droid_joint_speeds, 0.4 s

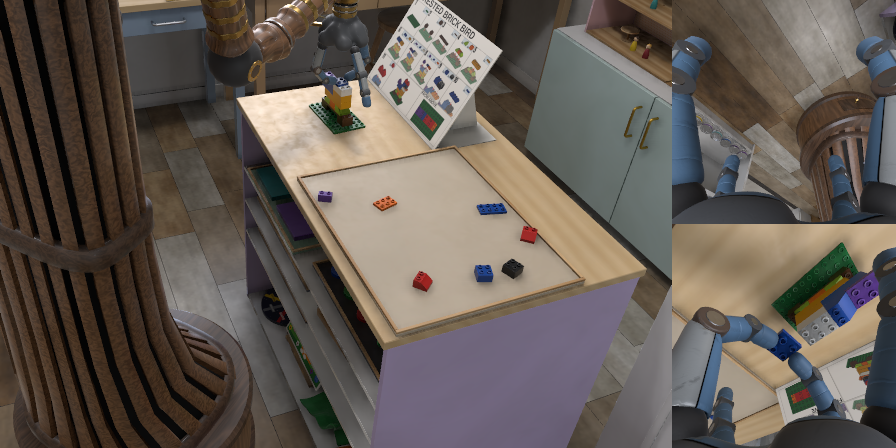R joints -30 19 35 90 -12 -105 25, 657 -213 924, -1 0 -100, 85 -53 0, 24, tips 0 -23 163, 123 0 173, 0 21 163, -125 0 173. L joints -32 24 105 69 -26 -64 85, 429 493 640, 0 0 -100, 85 -53 0, 195, tips 0 110 179, 110 0 179, 0 -110 179, -110 0 179. Torso joints 572. Base. Camera -848 -930 1787, 71 33 -62, 46 -89 5

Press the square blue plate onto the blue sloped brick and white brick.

[0.07, 0.31, -0.04, -0.46, -0.13, 0.19, 0.20, 0.95, 0.000, 0.003, -0.002, -0.010, 0.000, 0.005, 0.000, -0.004, -0.005, 0.013, 0.000, 0.006, -0.01, 0.00, 0.01, 0.01, 0.00, 0.00, 0.00, 0.00, 0.000, 0.000, 0.000, 0.000, 0.000, 0.000, 0.000, 0.000, 0.000, 0.000, 0.000, 0.000, 0.000, 0.000, 0.000, 0.000]
